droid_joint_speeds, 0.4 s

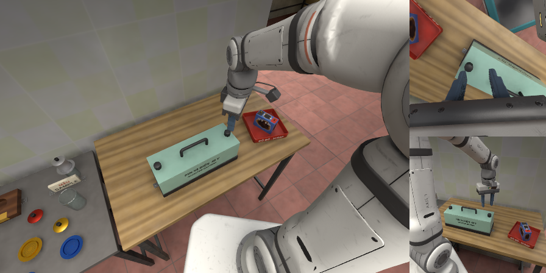R joints -21 -1 123 0 57 127, 402 127 969, 1 0 -100, -96 29 -1, 38. Torso joints 387. Base. Head 8 53. Camera -3 160 1410, 60 9 -79, 14 -99 0

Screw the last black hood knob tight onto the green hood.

[0.00, -0.13, 0.01, 0.00, 0.13, 0.00, 0.65, 0.000, 0.000, 0.000, 0.000, 0.00, 0.00]
